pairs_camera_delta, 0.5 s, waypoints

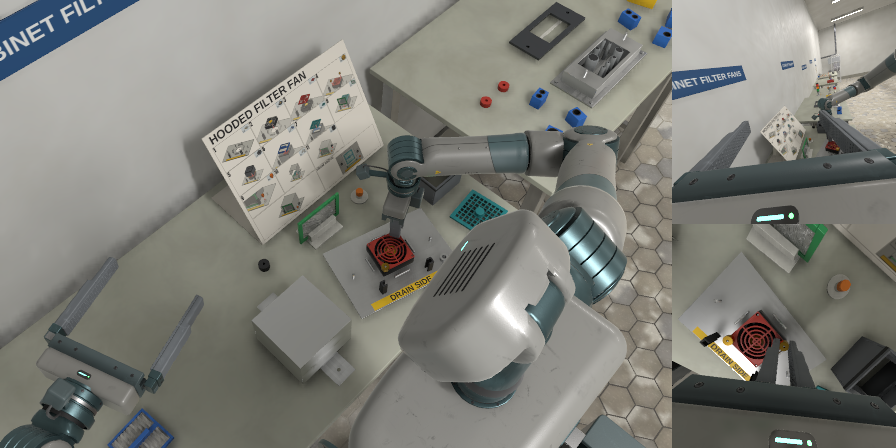R 140 9 1430, 1 53 85, 33 -80 50, 17. L -260 89 882, 38 -75 54, 92 38 -13, 128. Camera 1273, -1 -53 -85

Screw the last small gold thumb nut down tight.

R: position x=+0 y=-1 z=+1 rotation rx=+1.0 ry=+37.1 rz=+60.3 grip=-4 | L: position x=+0 y=+0 z=+0 rotation rx=+0.1 ry=+0.0 rz=+0.0
